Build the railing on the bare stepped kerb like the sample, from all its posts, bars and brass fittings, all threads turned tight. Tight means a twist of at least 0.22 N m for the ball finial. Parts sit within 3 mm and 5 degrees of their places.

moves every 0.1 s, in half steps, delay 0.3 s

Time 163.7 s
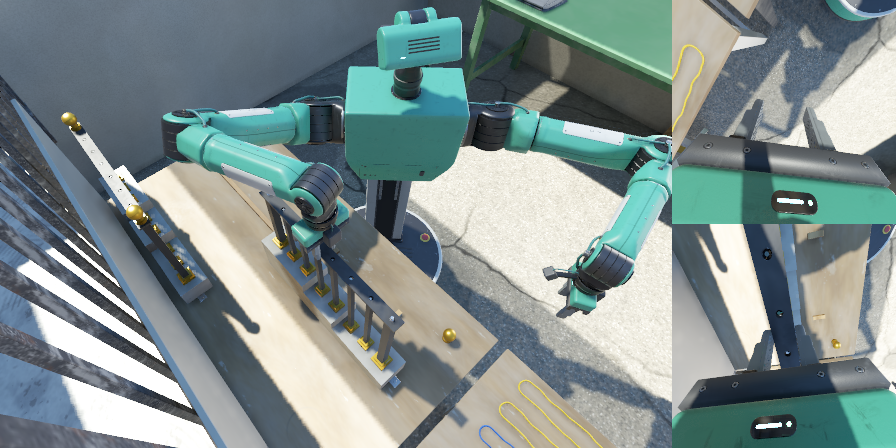C556 R486689355499600501575500566030e413651407 L637745342499600500535500594054e694690416

R497502503499500499516
hold
hold
hold
hold
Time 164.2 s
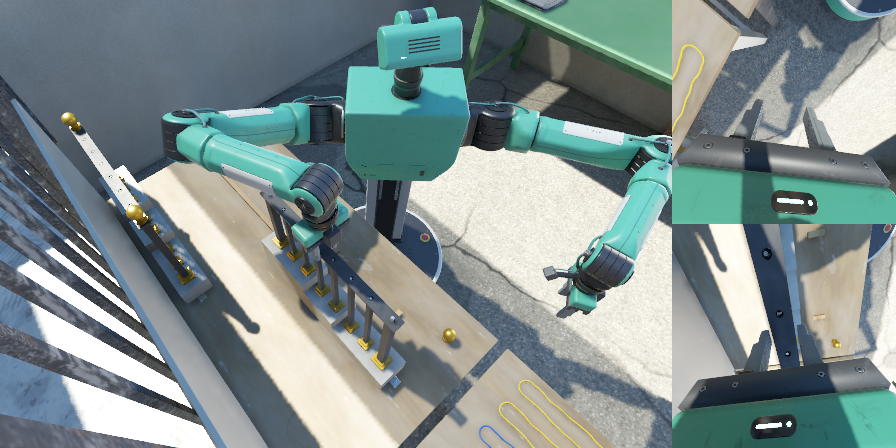C556 R486690355499600500575500566045e412651407 L637745343499600500535500594054e694690416

hold
R499484501
R499460501
R506454508500494500500
R515468519500482500500
R525482526500468500500e514490494
R532490530500454500500e515494489
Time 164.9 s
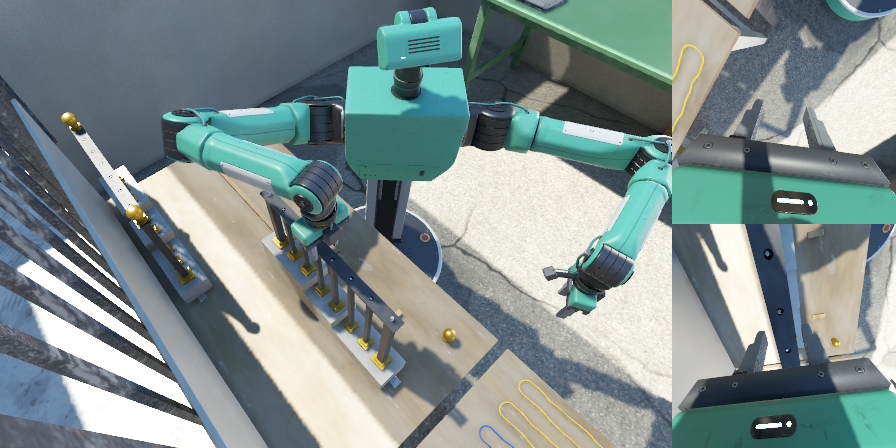C556 R486686354500600500575500566046e413650407 L637745342499600500535500594054e694690416

R535496532500446500500e515500484
R535502532501442499500e513506482
R532506530501442499508
R531510528500442500500
R529512524500442500500
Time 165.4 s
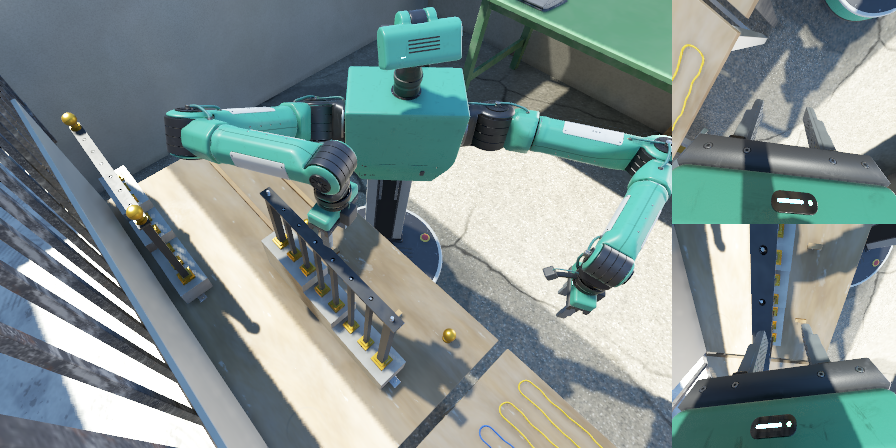C556 R495681361499600500544500590046e417648405 L637745343499600500535500594054e694690416

R526516521500442500500
R525522520500442500500e512516478
R522524517501444499500e510518480
R519526515501442499500e509524478
R518530513500442500500
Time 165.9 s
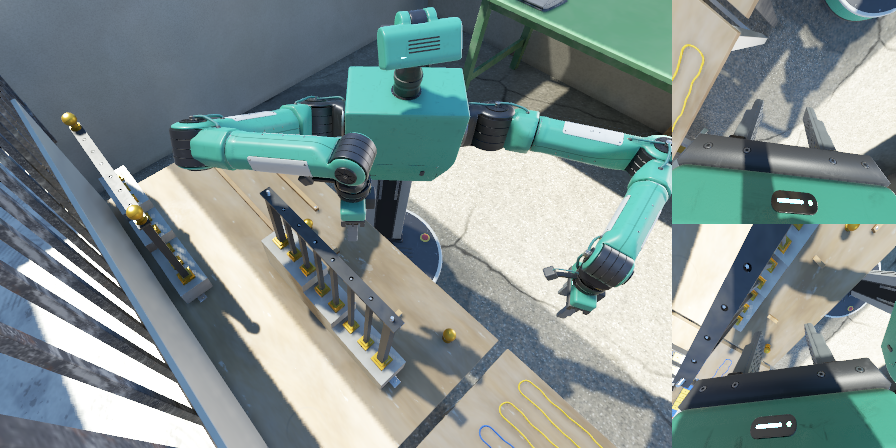C556 R503685367499600500494500600054e420651400 L637745343499600500535500594054e694690416

R516530512500442500500
R516532512500442500500
R516534509499442499500
R516536509500442497500e508530480
R515538511501444499500
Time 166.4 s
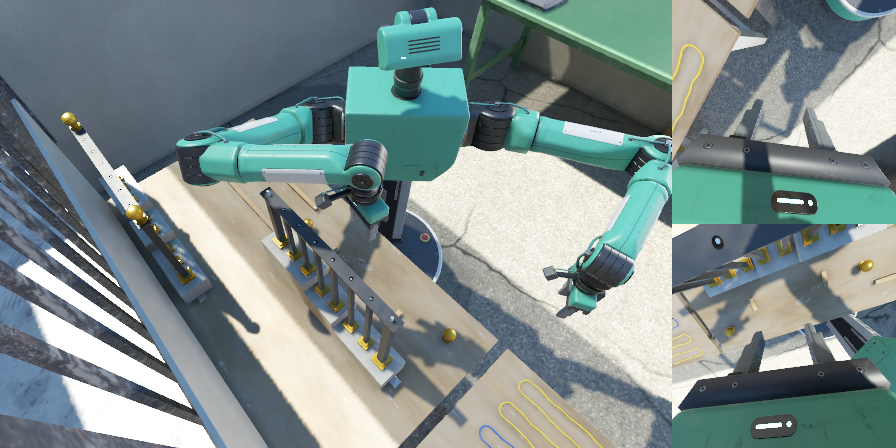C556 R509693371499600500438499578054e423659393 L637745342499600500535500594054e694690416

R515540511500444500500
R515540511500446500500
R512538508500454500500
R507534507500462500500
R504528504500472500500
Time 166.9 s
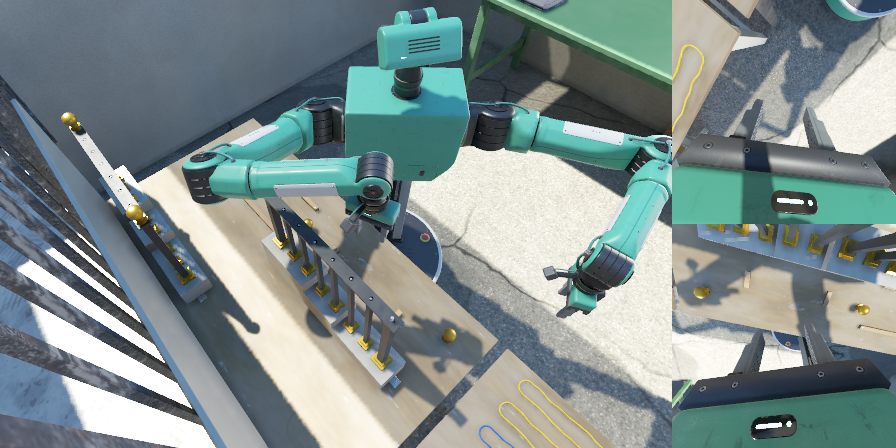C556 R514703373500600500408500539054e425666388 L637745343499600500535500594054e694690416

R502520504500482500500
hold
R499500504
hold
hold
